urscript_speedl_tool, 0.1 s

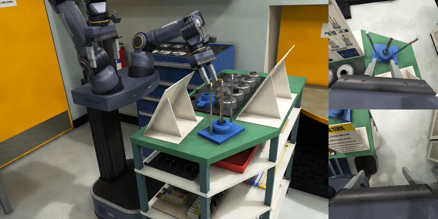R -229 237 982, 0 100 0, -54 0 -84, 110. L 167 386 1108, 33 87 -38, -76 0 -65, 38. Base. Camera 1453, -3 42 91, 100 7 0

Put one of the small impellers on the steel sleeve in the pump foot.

speedl(in_tool([0.000, 0.000, 0.000, 0.00, 0.00, 0.00]), a=5) # right
rq_move(0) # right
speedl(in_tool([-0.118, -0.193, -0.063, 0.05, -0.03, -0.10]), a=5) # left
rq_move(160) # left
set_base([0.000, 0.000, 0.00])
